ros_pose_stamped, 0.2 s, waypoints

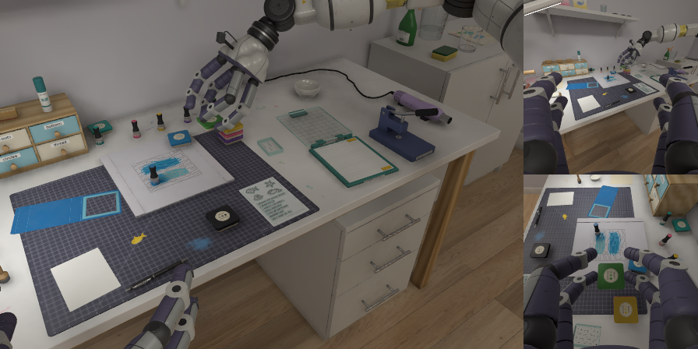R 940 -340 895, 37 62 -69, 86 -51 0, 55, tips 29 -40 234, 29 40 234, -29 42 234, -29 -42 235. L 686 321 1010, 51 -86 -7, -86 -52 2, 202, tips 29 117 235, 29 -117 234, -29 -117 234, -29 117 234. Camera 352 521 1453, 35 -72 -60, -90 -44 0
right_pose: {position: {x: 0.9398, y: -0.3402, z: 0.8955}, orientation: {x: -0.798, y: -0.455, z: -0.343, w: 0.194}}
right_gripper: {position: 0.0553}
right_thumb: {thumb_x: 0.0295, thumb_y: -0.0404, thumb_z: 0.2343}
right_index: {index_x: 0.0295, index_y: 0.0405, index_z: 0.2343}
right_middle: {middle_x: -0.0295, middle_y: 0.0419, middle_z: 0.2344}
right_ring: {ring_x: -0.0295, ring_y: -0.0418, ring_z: 0.2347}
left_pose: {position: {x: 0.6857, y: 0.3212, z: 1.0096}, orientation: {x: 0.640, y: -0.354, z: 0.591, w: 0.341}}
left_gripper: {position: 0.2017}
left_thumb: {thumb_x: 0.0295, thumb_y: 0.1169, thumb_z: 0.2345}
left_index: {index_x: 0.0295, index_y: -0.1169, index_z: 0.2345}
left_middle: {middle_x: -0.0295, middle_y: -0.1169, middle_z: 0.2345}
left_ring: {ring_x: -0.0295, ring_y: 0.1169, ring_z: 0.2345}

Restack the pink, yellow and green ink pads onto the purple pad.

right_pose: {position: {x: 0.9389, y: -0.3506, z: 0.8944}, orientation: {x: -0.799, y: -0.453, z: -0.344, w: 0.193}}
right_gripper: {position: 0.0558}
right_thumb: {thumb_x: 0.0295, thumb_y: -0.0406, thumb_z: 0.2343}
right_index: {index_x: 0.0295, index_y: 0.0408, index_z: 0.2344}
right_middle: {middle_x: -0.0295, middle_y: 0.0358, middle_z: 0.2329}
right_ring: {ring_x: -0.0295, ring_y: -0.0354, ring_z: 0.2335}
left_pose: {position: {x: 0.6857, y: 0.3211, z: 1.0095}, orientation: {x: 0.640, y: -0.354, z: 0.591, w: 0.341}}
